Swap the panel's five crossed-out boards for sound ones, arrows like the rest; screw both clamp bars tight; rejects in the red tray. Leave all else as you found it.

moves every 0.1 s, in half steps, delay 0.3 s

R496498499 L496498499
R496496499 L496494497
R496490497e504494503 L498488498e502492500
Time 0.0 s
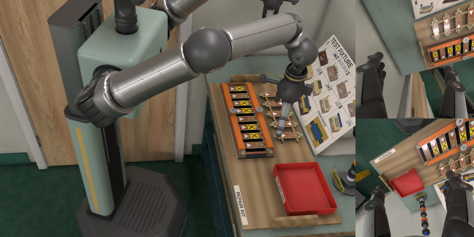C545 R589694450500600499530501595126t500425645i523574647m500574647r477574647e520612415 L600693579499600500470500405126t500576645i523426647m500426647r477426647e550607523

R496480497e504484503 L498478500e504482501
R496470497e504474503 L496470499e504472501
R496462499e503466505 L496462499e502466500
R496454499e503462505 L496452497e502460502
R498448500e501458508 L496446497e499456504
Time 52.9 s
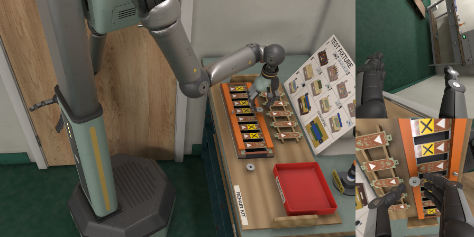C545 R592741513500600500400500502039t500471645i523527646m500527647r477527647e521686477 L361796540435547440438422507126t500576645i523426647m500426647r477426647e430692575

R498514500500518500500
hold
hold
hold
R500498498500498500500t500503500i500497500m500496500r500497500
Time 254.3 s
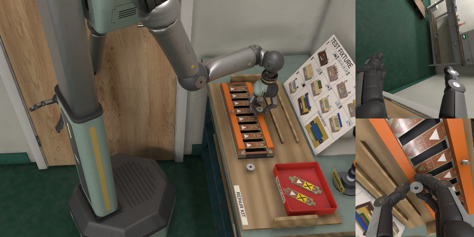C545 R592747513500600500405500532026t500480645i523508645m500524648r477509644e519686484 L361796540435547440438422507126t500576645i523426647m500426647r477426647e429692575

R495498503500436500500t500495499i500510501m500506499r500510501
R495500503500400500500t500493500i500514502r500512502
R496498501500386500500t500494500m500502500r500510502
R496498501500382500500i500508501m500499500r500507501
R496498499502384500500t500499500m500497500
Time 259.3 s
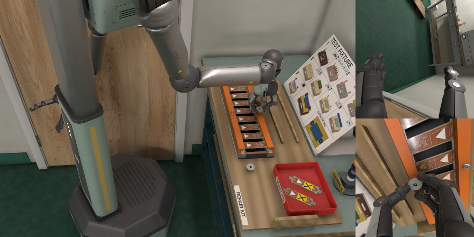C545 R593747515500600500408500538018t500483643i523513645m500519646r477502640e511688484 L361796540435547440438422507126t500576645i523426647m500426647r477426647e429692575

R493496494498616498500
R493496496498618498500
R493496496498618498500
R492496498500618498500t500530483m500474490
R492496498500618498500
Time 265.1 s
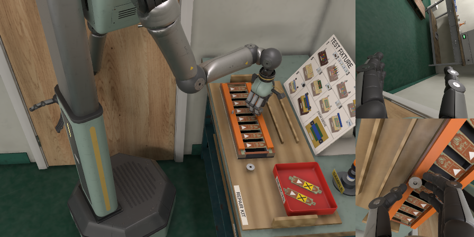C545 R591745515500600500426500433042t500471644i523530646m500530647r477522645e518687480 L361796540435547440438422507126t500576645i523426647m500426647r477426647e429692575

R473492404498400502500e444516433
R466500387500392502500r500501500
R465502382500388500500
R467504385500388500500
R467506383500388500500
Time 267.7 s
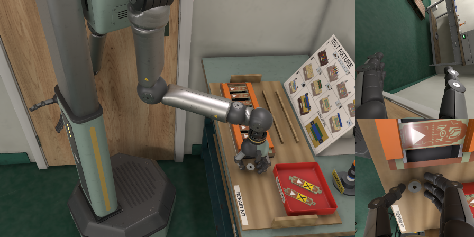C545 R575758449505600500600495507039t500471645i523528647m500528647r477527646e487692475 L361796540435547440438422507126t500576645i523426647m500426647r477426647e430692575

Rt500508500i500492500m500491500r500492500
Rt500511500i500490500m500489500r500490500
Rt500502500i500499500m500499500r500499500
Rt500506498i500497499m500497499r500498499
Rt500511495i500496498m500494497r500496498
Rt500514495i500494498m500491497r500494498
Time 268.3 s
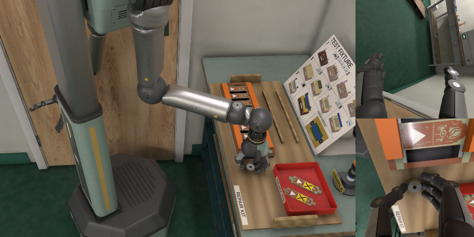C545 R575758449505600500600495506025t500478645i523519647m500520647r477519646e487692475 L361796540435547440438422507126t500576645i523426647m500426647r477426647e430692575

Rt500511496
R500494500t500510497i500496499m500488496r500496499
R500490500m500486496
R500482500m500485496
R498474500500498498500i500498500r500498500
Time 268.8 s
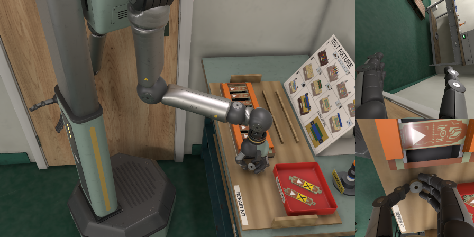C545 R575758449505600500600495506023t500482643i523515645m500523647r477515644e487692475 L361796540435547440438422507126t500576645i523426647m500426647r477426647e430692575

R498456502500488498500
R497442505500474498500
R502440521500448498500
R506446542502422500500
R506464558502406502500
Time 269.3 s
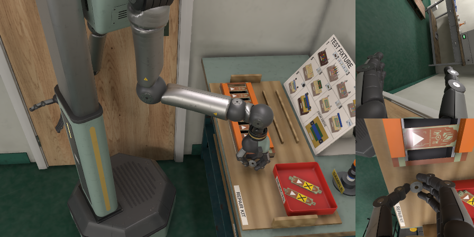C545 R575750449506600500599494513023t500483643i523512644m500523647r477512644e486692475 L361796540435547440438422507126t500576645i523426647m500426647r477426647e430692575

R509480565500398500500i500499500m500484495
R508490569500396500500
R508494571502394502500
R506496569502396502500
R506494571502396500500
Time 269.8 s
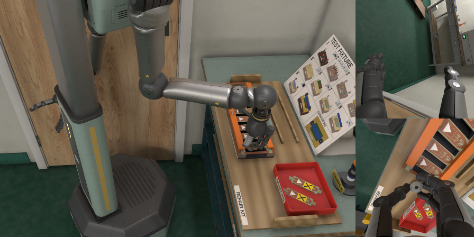C545 R577739463504600505558493581023t500482643i523511644m500523647r477512644e489692483 L361796540435547440438422507126t500576645i523426647m500426647r477426647e430692575

R496494569502396500500
R486496569500396502500
R480494567500396500500
R474494568502396500500e484500509
R469494569502396502500e476504489
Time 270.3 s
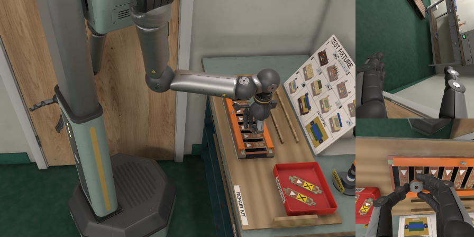C545 R578738482497600506463493593023t500482643i523511644m500523647r477512644e493691490 L361796540435547440438422507126t500576645i523426647m500426647r477426647e430692575

R468496567500394502500e479504485
R468496567502394500500e483502492
R468498565502400502500e486500497
R475510550502416502500
R483520531502436500500
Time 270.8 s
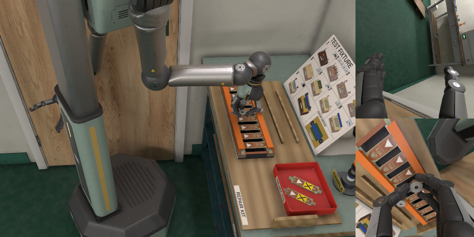C545 R571737501493600501402493519022t500482643i523511644m500523647r477512644e488691489 L361796540435547440438422507126t500576645i523426647m500426647r477426647e430692574

R491520514502462500500
R497516504500484500500
R500508498500494500500
R498502498
hold
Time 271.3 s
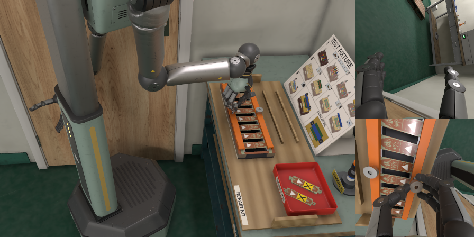C545 R566741511493600497409493459022t500482643i523511644m500523647r477512644e487691488 L361796540435547440438422507126t500576645i523426647m500426647r477426647e430692575

Rt500509498m500483494r500499500
R498498498
hold
hold
Rt500511496i500499500m500483495r500499500
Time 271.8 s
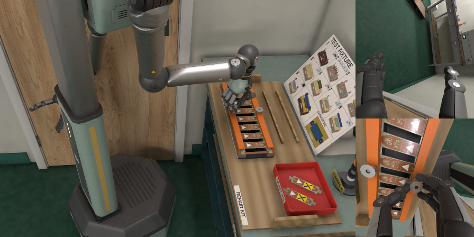C545 R566742511493600497410493458023t500482644i523511644m500522647r477511644e487691488 L361796540435547440438422507126t500576645i523426647m500426647r477426647e430692575

hold
R498502498499500504500
R499506496496500507500
R499508496
R500508498
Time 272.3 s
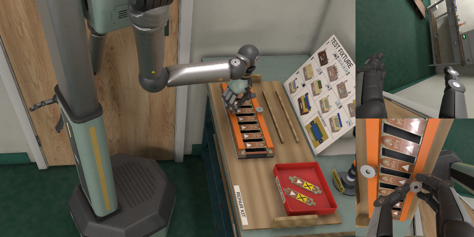C545 R566742511493600497410492458022t500482644i523510644m500522647r477510644e488691488 L361796540435547440438422507126t500576645i523426647m500426647r477426647e430692575

R498508500
R498508500
R498508500
R498506498
R498504498
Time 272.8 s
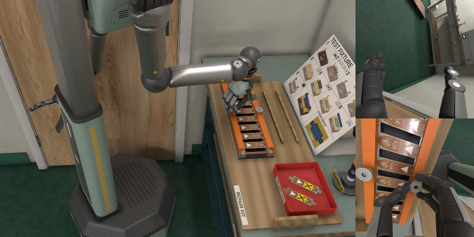C545 R566744511490599495410489458022t500482644i523510644m500522647r477510644e489691487 L361796540435547440438422507126t500576645i523426647m500426647r477426647e430692575

hold
hold
R498500498500516498500t500515494i500497499m500479492r500497499
R500500498501534496500t500516494i500496499
R501498496501556494500t500516494m500478492r500497499
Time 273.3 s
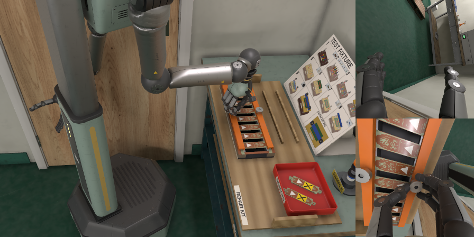C545 R566746511490599495410489458022t500482644i523510644m500522647r477510644e489691487 L361796540435547440438422507126t500576645i523426647m500426647r477426647e430692575

R499498496502576492500
R499500496500594492500t500513495m500480493
R497500495499606494500t500512496i500501500m500481494r500501500
R497498495497612493500t500510497i500502501m500482495r500502501
R497500495495614493500t500509497i500503501
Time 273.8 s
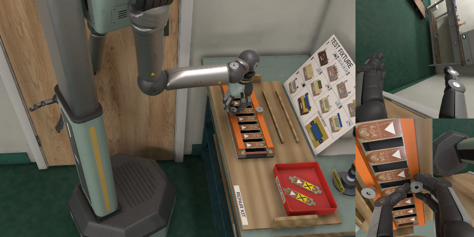C545 R566746510494600500402494516022t500483644i523506643m500523647r477507643e485692483 L361796540435547440438422507126t500576645i523426647m500426647r477426647e430692575

R496500497495614493500t500508497m500483495r500502501
R496500497495614495500t500507497i500502501m500484495r500502501
R496500497496612497500t500506498i500502501r500502501
R496500497498612498500m500485496
R496500497498612498500m500484495
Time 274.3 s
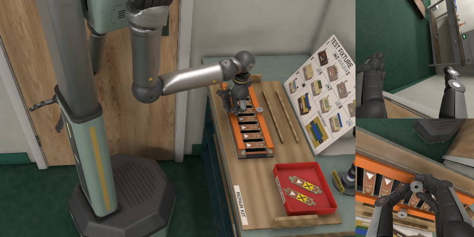C545 R565746510499600500468499595023t500482645i523509644m500523647r477509644e483692473 L361796540435547440438422507126t500576645i523426647m500426647r477426647e430692575

R496500497498614500500i500501500r500501500
R496500497500614500500
R498500500500612500500i500501500m500486496
R498500500498614500500m500484495
R498500500498614500500
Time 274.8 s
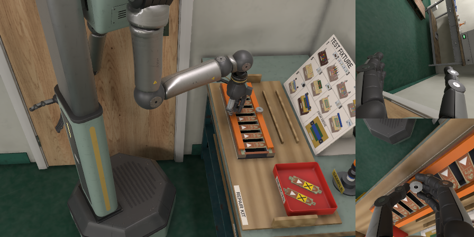C545 R565746510500600500568500574023t500482645i523510645m500522647r477511645e485692468 L361796540435547440438422507126t500576645i523426647m500426647r477426647e430692575

R498500500500614498500t500509497m500483495
R498500500500612498500i500499500
R498500502500614500500t500510496m500484495r500499500
R500500502500612500500
R500500502500612500500e543494490
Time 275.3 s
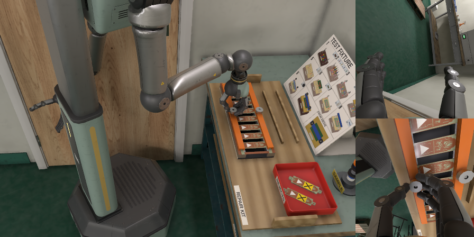C545 R565746511501600500597499475023t500481645i523511645m500521647r477511645e491692464 L361796540435547440438422507126t500576645i523426647m500426647r477426647e430692575

R502500500500612500500
R502500500500612500500e531496496
R502498500500614500500e516498499
R504500501500614500500e505500503
R504500499500612498500e501500504
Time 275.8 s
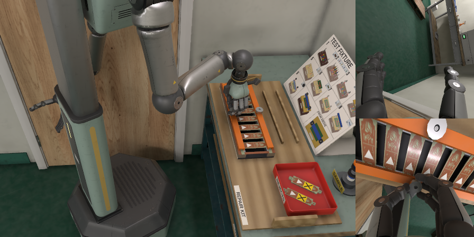C545 R565746511500600500524500403022t500481645i523510645m500521647r477510645e501690462 L361796540435547440438422507126t500576645i523426647m500426647r477426647e430692575

R504498499500612498500e499500504
R504498499500612498500m500483495e499500504
R505500497500614498500t500511497e502500500
R505500497500614498500e504500501
R503498496500614498500t500510496m500484495e509498498
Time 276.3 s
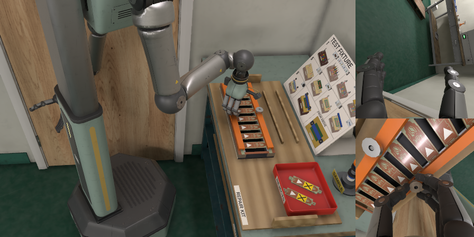C545 R566746511500600500426500433023t500482645i523510645m500522647r477510645e502690462 L361796540435547440438422507126t500576645i523426647m500426647r477426647e430692575

R503498495500606498500t500509497m500485496e509496498
R503500496500566500500t500507497i500501500r500501500
Rt500506498m500486496
Rt500505498r500502500
Ri500501500
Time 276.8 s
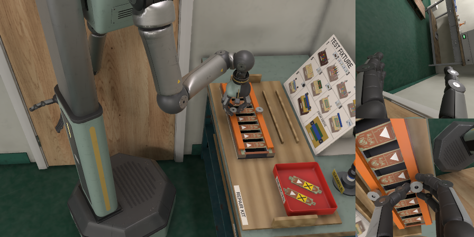C545 R566746510500600500402499520023t500483645i523510645m500523647r477510645e504690461 L361796540435547440438422507126t500576645i523426647m500426647r477426647e429692575

Rt500504498m500489497
R500500500t500502499m500496499r500499500
R496500501500494498500t500501500m500501500r500499500
R494500501500492498500t500499500r500500501
R494498501500490500500i500501500m500501500r500501500
R494498501500482500500t500499500i500502500m500501500r500502500
R496498501500468500500t500498500i500504500m500503500r500504500
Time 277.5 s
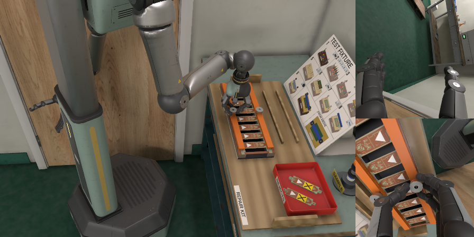C545 R566746510500600500402500519025t500481645i523511645m500524647r477511645e503690461 L361796540435547440438422507126t500576645i523426647m500426647r477426647e429692575

R496498501500436500500t500494500i500509501m500506500r500509501
R496498499500402500500t500492499i500511501r500511501
R498500498500386500500t500493498i500509501m500503499r500509501
R500498500500386500500t500497499i500506501m500500499r500506501
R498498500500386502500m500498500
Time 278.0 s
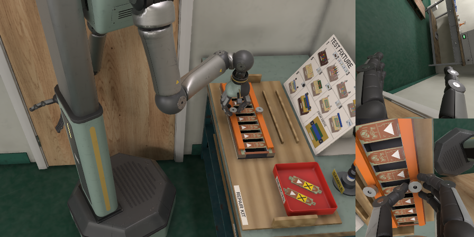C545 R565746511500600500402500479034t500476646i523517645m500528647r477517646e499691462 L361796540435547440438422507126t500576645i523426647m500426647r477426647e429692575

R498500498500384502500t500501500m500497500
R500500498502384500500i500501500m500497500r500501500
R498498500502386500500
R498498500502382500500
R498498500500382500500
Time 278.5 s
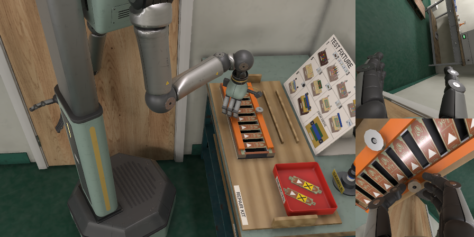C545 R565746510500600499474499404038t500472645i523525646m500527647r477525647e491692465 L361796540435547440438422507126t500576645i523426647m500426647r477426647e429692575

R498498500500386500500
R500500498500386502500
R500500500502384502500
R498498500502384500500
R498498500500384500500
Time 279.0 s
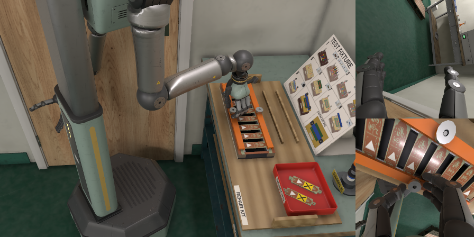C545 R565746510500600500574500433036t500472645i523525646m500526647r477525647e486692468 L361796540435547440438422507126t500576645i523426647m500426647r477426647e429692575

R498498500500384502500
R498500500502384502500
R500500500502386500500
R498498500500384500500e498500530
R498498498500384502500
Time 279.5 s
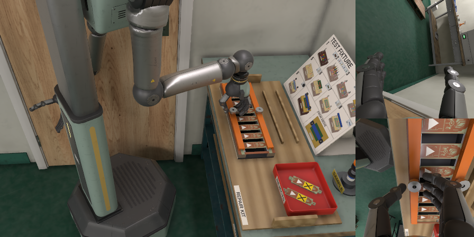C545 R565746511500600500593500537036t500472645i523525646m500526647r477525647e483692474 L361796540435547440438422507126t500576645i523426647m500426647r477426647e429692575

R498500500500384502500
R500498500500386500500
R498498498500386502500
R498498500500384502500
R498500500502384502500
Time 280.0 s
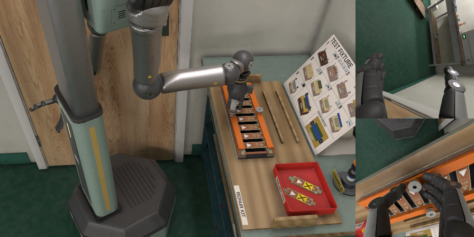C545 R565746511500600500508500600036t500472645i523525646m500526647r477525647e483692481 L361796540435547440438422507126t500576645i523426647m500426647r477426647e430692575

R498500498502384502500
R498498500500388500500e505498513
R498498500500388500500e502500500
R498498498500390502500e498500498
R498498498500390502500e500500500
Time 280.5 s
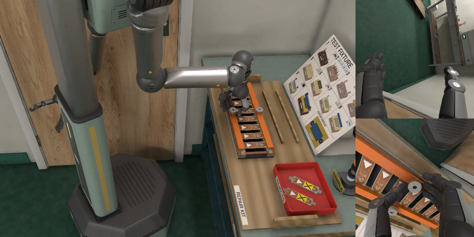C545 R565746511500600500415500552036t500472645i523525646m500526647r477525647e486691488 L361796540435547440438422507126t500576645i523426647m500426647r477426647e430692575

R498498498500390500500e500500500
R500498498502390500500e500500500
R498500500500422500500
R498500500500468500500
hold
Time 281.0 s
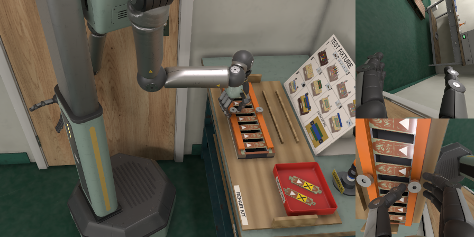C545 R565746510500600500412500452036t500472645i523525646m500526647r477525647e486691488 L361796540435547440438422507126t500576645i523426647m500426647r477426647e429692575

hold
R500498500500504500500m500499500r500499500
R500498502500506500500t500503500i500496500m500496500r500496500
R502498502500506500500t500507500i500493500m500492500r500492500
R502500500500508500500t500510500i500490500m500495500r500495500
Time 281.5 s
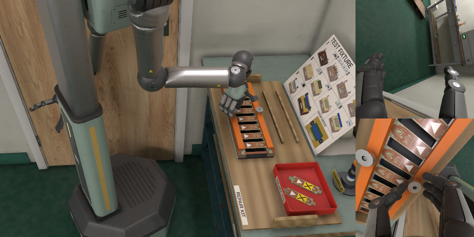C545 R565746510500600500427500432036t500472645i523525646m500526647r477525647e486691489 L361796540435547440438422507126t500576645i523426647m500426647r477426647e429692575

R502500500500516498500t500506500i500495500m500499500r500495500
R500498500500532498500t500504500i500496500m500500499r500495500
R500498498500564500500t500499500i500499500m500497499r500499500
R501500496500598500500t500507498i500496499m500493498r500497499
R499500496500614498500t500515494i500493497m500489497r500494497
